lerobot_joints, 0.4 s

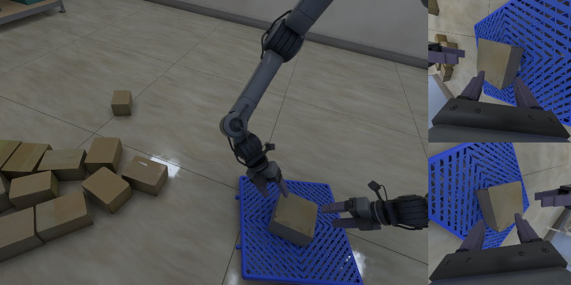R joints -5 24 -18 62 -66 -18 50, 221 -180 171, -15 62 -77, -18 75 64, 64. L joints -28 -4 -6 77 -38 -30 42, 177 2 171, 15 -62 -77, -19 74 -64, 64. Torso joints 43. Base. Camera 719 -135 835, -59 -37 -72, -61 78 9
{"right_j1.pos": -4.8, "right_j2.pos": 23.8, "right_j3.pos": -17.8, "right_j4.pos": 61.7, "right_j5.pos": -66.0, "right_j6.pos": -18.4, "right_j7.pos": 50.0, "right_grip.pos": 68, "left_j1.pos": -27.7, "left_j2.pos": -3.6, "left_j3.pos": -6.3, "left_j4.pos": 76.8, "left_j5.pos": -37.6, "left_j6.pos": -30.1, "left_j7.pos": 42.3, "left_grip.pos": 68, "t1.pos": 43.4, "forward.pos": 0.0, "left.pos": 0.0, "turn_left.pos": 0.0}

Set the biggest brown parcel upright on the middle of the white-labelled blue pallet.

{"right_j1.pos": -7.7, "right_j2.pos": 26.5, "right_j3.pos": -15.1, "right_j4.pos": 70.6, "right_j5.pos": -70.2, "right_j6.pos": -19.3, "right_j7.pos": 56.0, "right_grip.pos": 68, "left_j1.pos": -31.9, "left_j2.pos": -2.7, "left_j3.pos": -5.2, "left_j4.pos": 85.9, "left_j5.pos": -41.1, "left_j6.pos": -33.7, "left_j7.pos": 46.2, "left_grip.pos": 68, "t1.pos": 43.3, "forward.pos": 0.0, "left.pos": 0.0, "turn_left.pos": 0.0}
